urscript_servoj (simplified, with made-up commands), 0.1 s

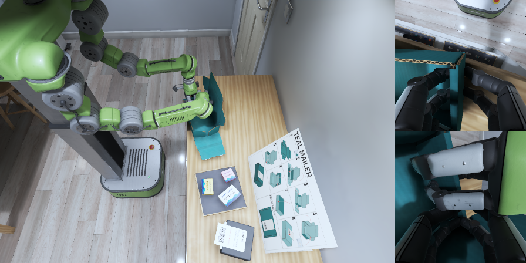R joints -11 -2 55 43 79 -98 -48, 546 83 920, 7 77 -64, 0 64 77, 0, tips 19 5 141, 18 12 149, -18 5 147, -18 -7 146. L joints -10 -18 62 62 55 -125 -20, 483 80 872, 6 -20 -98, -23 95 -21, 5, tips 19 11 143, 18 -10 143, -18 -10 144, -18 11 143. Torso joints 739. Base. Camera 495 -696 1867, 1 51 -86, 100 -3 -1
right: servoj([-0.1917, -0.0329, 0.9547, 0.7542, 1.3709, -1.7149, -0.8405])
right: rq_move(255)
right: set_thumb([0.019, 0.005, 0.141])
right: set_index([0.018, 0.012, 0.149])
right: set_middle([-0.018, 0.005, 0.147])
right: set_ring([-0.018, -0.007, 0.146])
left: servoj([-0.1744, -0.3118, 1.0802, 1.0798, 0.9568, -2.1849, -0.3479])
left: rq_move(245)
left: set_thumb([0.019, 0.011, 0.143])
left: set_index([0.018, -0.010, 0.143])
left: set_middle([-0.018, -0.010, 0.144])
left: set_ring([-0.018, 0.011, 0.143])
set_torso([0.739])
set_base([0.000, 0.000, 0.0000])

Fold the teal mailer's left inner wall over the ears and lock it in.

right: servoj([-0.1962, -0.0521, 1.0072, 0.7695, 1.3709, -1.7665, -0.7846])
right: rq_move(214)
right: set_thumb([0.019, -0.027, 0.148])
right: set_index([0.018, 0.027, 0.148])
right: set_middle([-0.018, 0.027, 0.148])
right: set_ring([-0.018, -0.029, 0.148])
left: servoj([-0.1789, -0.3194, 1.0755, 1.0825, 0.9583, -2.1786, -0.3479])
left: rq_move(255)
left: set_thumb([0.019, -0.007, 0.134])
left: set_index([0.017, 0.015, 0.129])
left: set_middle([-0.019, 0.015, 0.130])
left: set_ring([-0.019, -0.017, 0.127])
set_base([0.000, 0.000, 0.0003])
